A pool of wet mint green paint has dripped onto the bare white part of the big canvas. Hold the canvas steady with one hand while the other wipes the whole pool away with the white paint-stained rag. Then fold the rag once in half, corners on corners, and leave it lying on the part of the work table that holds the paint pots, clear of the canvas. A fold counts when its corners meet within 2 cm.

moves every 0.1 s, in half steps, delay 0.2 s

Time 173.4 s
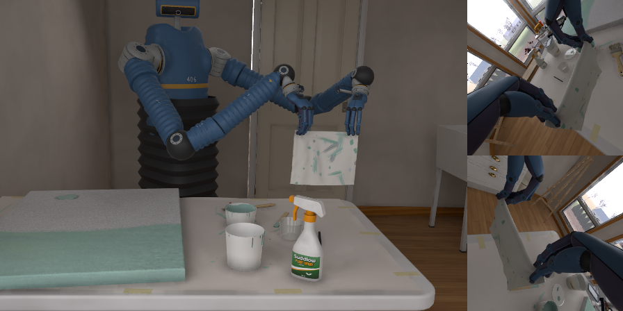C512 R567568669501600500560500420004t515520645i523539641m505539641r490542638e450582666 L615568675500600500539500592004t515479645i523460642m506460642r490459638e589555803

R455494480500498500500e459488461 L454494484498500502500
R412492461500496500500e419490440 L413490467498498502500
R386490447500496500500e401502444 L389490456498496502500
R388490452e408510462 L391486454
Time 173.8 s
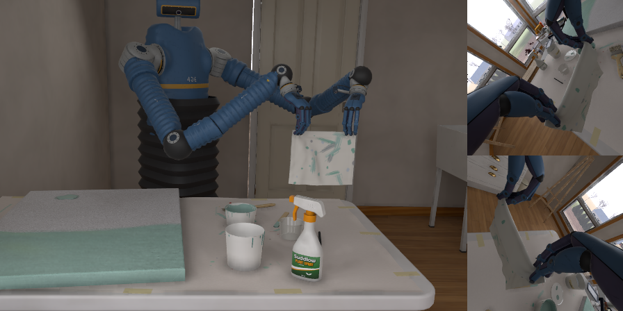C512 R562568666500600499560499420004t515520645i523539641m505539641r490542638e447581664 L609568673499600499539501592004t515479645i523460642m506460642r490459638e588556803

R393492453502496502500 L394492459498498502500
R397492454 L398492460498496502500
R397492454500496502500 L398492460498496502500
R395490453500496500500 L398490460497496504500
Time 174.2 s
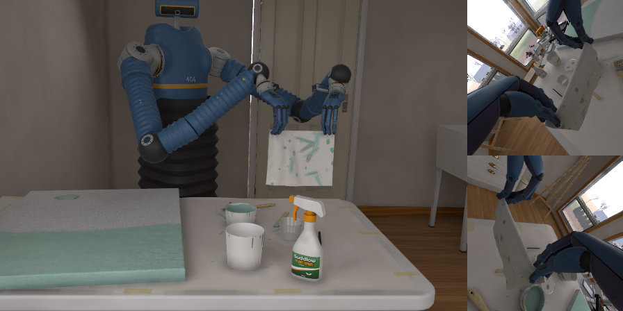C512 R542566657501600500562499422004t515520645i523539641m505539641r490542638e426583654 L590566665499600498537502593004t515479645i523460642m506460642r490459638e584560798

R393490453500496500500 L396490462
R393492455e394494480 L396492462496498501500
R395492455500496502500e392488481 L396490462496496501500
R397490454e389486485 L398490462t501487500
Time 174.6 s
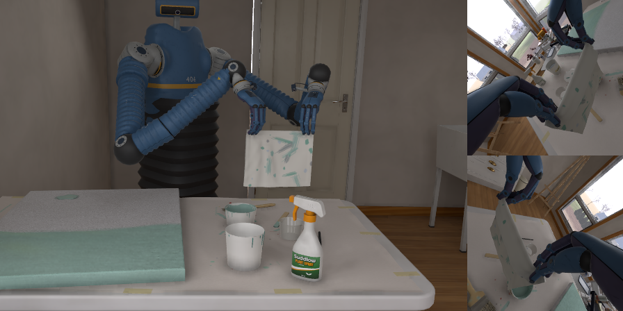C512 R517565646501600500565499424004t515520645i523539641m505539641r490542638e405584649 L565565655497600496534505594004t515478645i523460642m506460642r490459638e579564790

R397490454500496502500 L398492462498496502500
R399492456 L400494462
R397494456500496500500 L398494462495498503500
R397494456 L398494462495496503500
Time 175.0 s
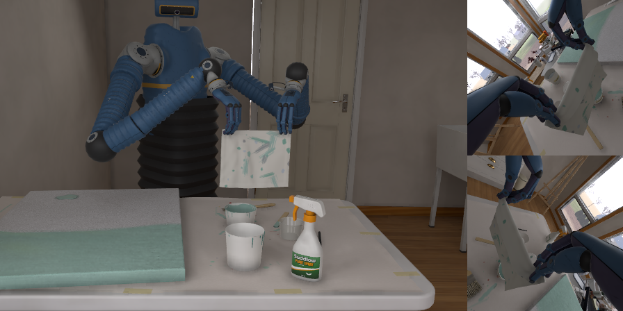C512 R495564636500600499567499425004t515520645i523539641m505539641r490542638e381581646 L543564647496600494531507595004t515478645i523460642m506460642r490459638e573566781

R397496456500496500500 L400498462t501487500
R398498458 L400498462498496502500
R397500456500496502500 L398500462495496503500
R397500456 L398500462
